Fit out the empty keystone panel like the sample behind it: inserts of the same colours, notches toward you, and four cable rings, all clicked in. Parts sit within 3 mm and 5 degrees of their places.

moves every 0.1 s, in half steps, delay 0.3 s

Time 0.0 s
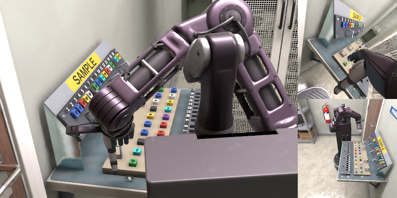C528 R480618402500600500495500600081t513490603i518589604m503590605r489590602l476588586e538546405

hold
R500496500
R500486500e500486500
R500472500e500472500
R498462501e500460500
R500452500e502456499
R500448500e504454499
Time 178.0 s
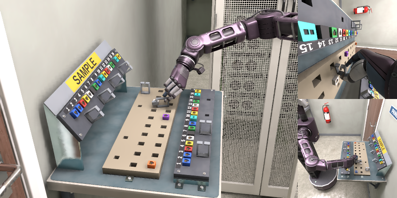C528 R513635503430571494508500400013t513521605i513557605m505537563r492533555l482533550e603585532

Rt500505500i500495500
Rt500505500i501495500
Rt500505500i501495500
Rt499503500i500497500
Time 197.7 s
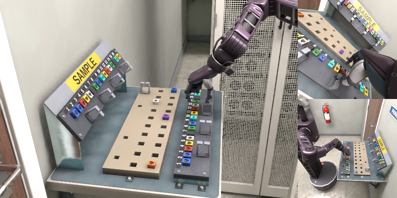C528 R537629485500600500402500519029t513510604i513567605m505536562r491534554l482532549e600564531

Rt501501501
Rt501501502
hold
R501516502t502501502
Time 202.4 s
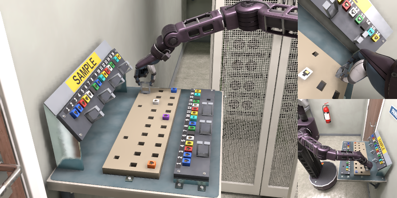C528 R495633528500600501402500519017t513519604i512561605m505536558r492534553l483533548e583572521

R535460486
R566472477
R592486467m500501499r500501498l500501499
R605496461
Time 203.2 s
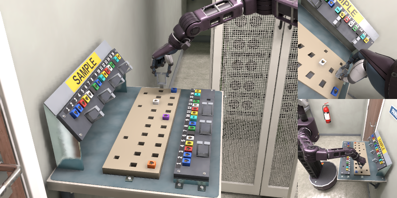C528 R513623522499600501402499519017t513519604i512561605m505537553r492534548l482533544e600562531

R605500461e582520516
R590508466
R568518474
R537522485
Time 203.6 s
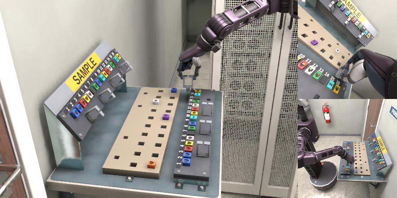C528 R535623514499600500402499519017t513519604i512561605m505537553r492535548l482534543e618564538

R513522494
R501516498
hold
hold
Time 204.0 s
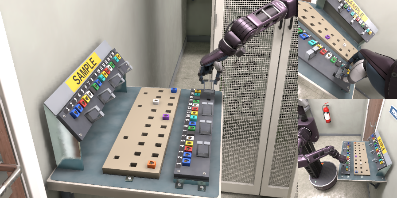C528 R550625509499600500402499519017t513519604i512561605m505537553r492535547l482535543e630569539

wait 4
R498500499
hold
hold
hold
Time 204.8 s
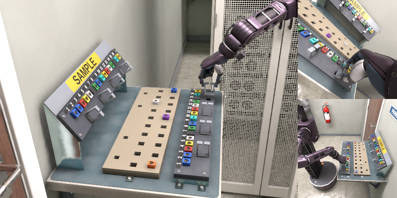C528 R550627509500600500402500519017t513519604i512561605m505537553r492535547l482535543e630569539

hold
R501502498501498502500
R501504498
R501508498
R501510498
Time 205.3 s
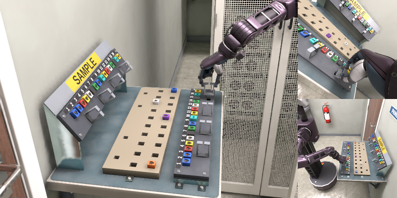C528 R550628509500600500402500519017t513519604i512561605m505537553r492535547l482535543e629569539

R499512498
R499512498
R499512498
R501508498
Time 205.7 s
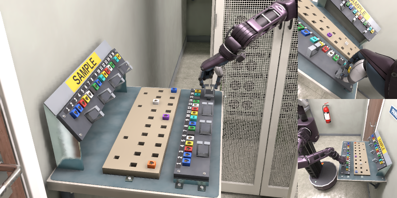C528 R550629509499600500402499518017t513519604i512561605m505537553r492535547l482535543e630570539

R501504498t500511497i502487497r499501499
hold
hold
hold
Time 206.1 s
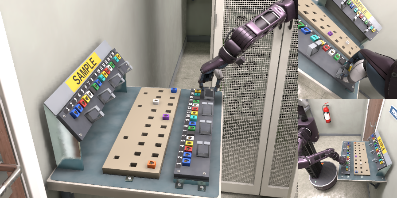C528 R550632509499600500402499518017t513519604i512561605m505537553r492535547l482535543e629570539

R501500498t500507499i501493499
R499502498t500501500i500499500
Rt500498500i500502500
R499498498t500496500i500504500
R499488498t500493500i500506500m500500501r500499501l500500501
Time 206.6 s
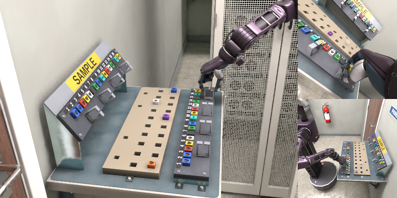C528 R550632509499600500402499518018t512519604i513561605m505537553r491536547l482535543e629570539

R498478499500502500500i500506500m500499505l500499503
R492476500i500503500m500499506r500498505
R484482501m500499506r500499503l501499505
R470490504m500500505r500499506l501500503
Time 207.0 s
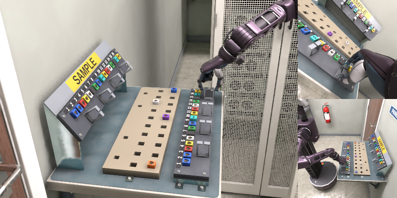C528 R550631509499600500402499519025t512514604i512566605m505537554r491536547l482535543e629570539

R462498507l500500502
R471508506r500500504l500500501
R484518503l500499502
R496524499l501500501
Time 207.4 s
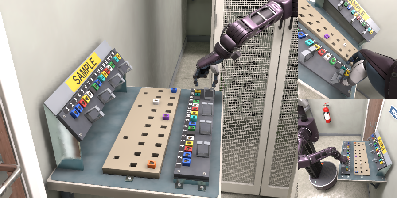C528 R545628510499600500402500519029t512511604i512568605m505536561r491534553l482533548e626569539

R499528498t501502500l501500501
R501530502
Rt503503501
Rt503504501
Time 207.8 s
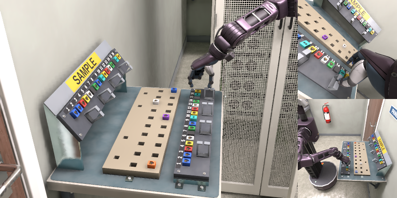C528 R542629510499600500402499519031t511509604i512568605m505536562r491534555l482533550e622568539

Rt504504501
R501524502t504505501
R501510502502502501500t505505502
R501494502t505498502i500506500
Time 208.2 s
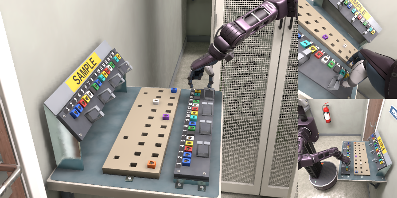C528 R542629510500600499402501519031t510509604i512568605m505536562r491534556l482533550e621568538

R500480500501500504500t505495501i500508500
R500466500t502493500
R497450505t498495499i500503500
R490436515
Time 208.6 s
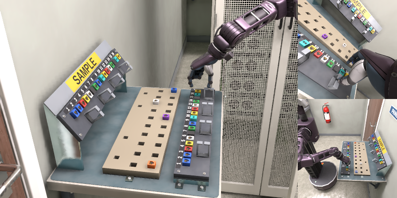C528 R542628511501600500402501520032t514509605i512571605m505536562r491534556l482533550e622568538

R483434528
R481440535
R483454528
R489468518
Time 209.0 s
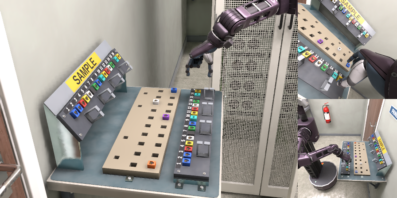C528 R540617513500600500402500519040t513504605i512576605m505536562r491534556l482533550e624566539

R494484508
hold
hold
R501500498
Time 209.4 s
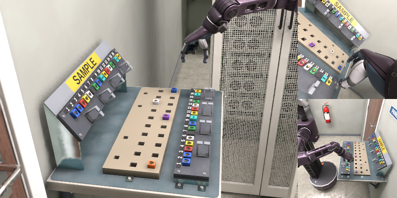C528 R537608519500600500402500519040t513503604i512576605m505536562r491534556l482533550e624564538

hold
hold
hold
R501500498
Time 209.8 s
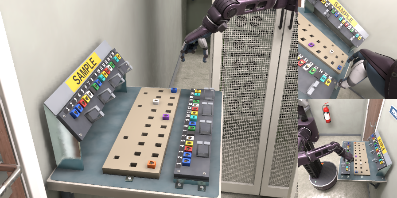C528 R537608519500600500402500519040t513503604i512576605m505536562r491534556l482533550e624563538

hold
hold
hold
hold
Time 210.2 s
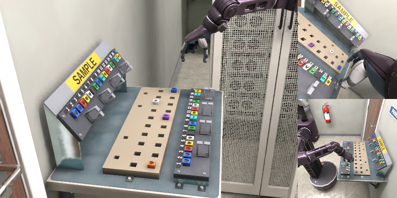C528 R537608519500600500402500519040t513503604i512576605m505536562r491534556l482533550e624563538

done
